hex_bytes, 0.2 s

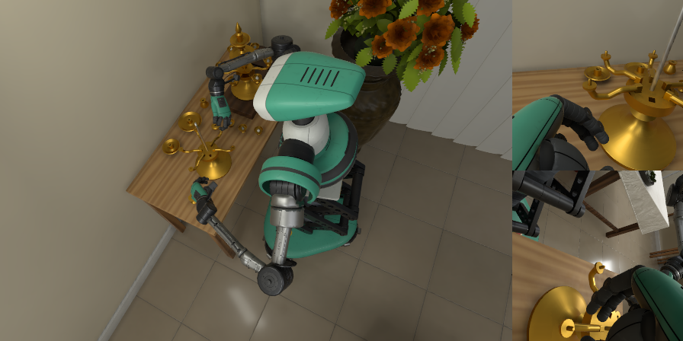R -256 1114 789, -37 92 -14, 50 7 -86, 23, tips 15 28 124, 24 66 125, 6 66 125, -10 40 66, -22 39 59. L -302 1187 539, 29 73 61, 88 4 -47, 24, tips 14 -27 124, 24 -66 125, 7 -66 125, -10 -40 66, -22 -40 60. Base. Camera 2022, -8 89 44, 100 9 0

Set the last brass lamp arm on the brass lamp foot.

83E6736939447F199DC31800800800800800800800800800800800800800800800800800800800800800BFB800800800800800800800800800800800800800800800800800800
